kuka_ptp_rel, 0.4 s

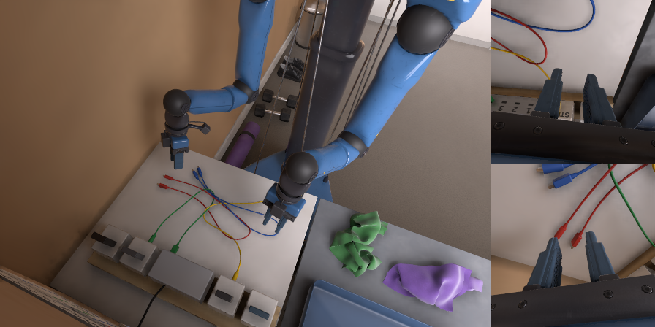R joints 12 0 122 3 -107 25, 453 -286 856, 25 0 -97, 58 80 15, 33. L joints -17 7 117 -1 -106 14, 495 91 877, 29 -7 -95, 6 100 -6, 29. Torso joints 636. Base. Camera 841 174 1656, -51 -27 -82, -50 86 3

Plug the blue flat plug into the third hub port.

R: PTP_REL {A1 0.98, A2 -2.33, A3 -0.01, A4 1.69, A5 -1.15, A6 32.30}
R: GRIP(27.4)
L: PTP_REL {A1 -0.24, A2 -7.67, A3 9.69, A4 0.73, A5 0.45, A6 -3.14}
